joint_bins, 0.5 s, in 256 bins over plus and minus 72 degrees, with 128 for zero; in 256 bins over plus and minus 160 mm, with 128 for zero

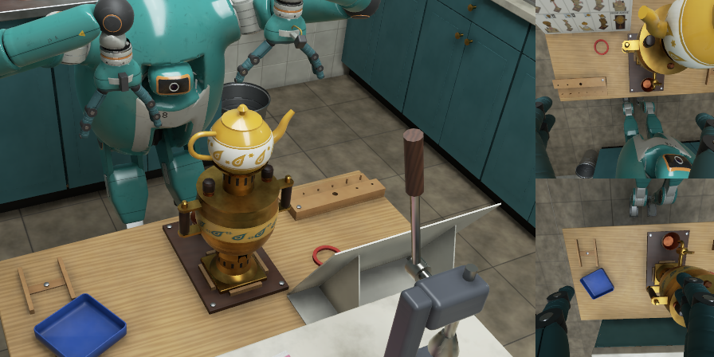R joints 107 74 -51 111 113 -111 -22, 410 -215 394, 0 0 -100, 0 100 0, 126, tips 0 -75 146, 12 74 147, -12 74 147. L joints 119 63 -56 102 -65 110 -23, 424 137 441, 3 -4 -100, -11 -99 4, 126, tips 0 93 133, 12 -92 135, -12 -92 135. Torso joints 438. Base. Camera 1564 -532 1163, -69 40 -60, 45 89 7

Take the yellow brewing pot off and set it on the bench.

143 131 113 114 131 128 115 255 128 128 128 128 128 128 128 128 128 131 131 125 123 127 116 87 255 128 116 134 128 138 133 128 138 133 128 128 128 128
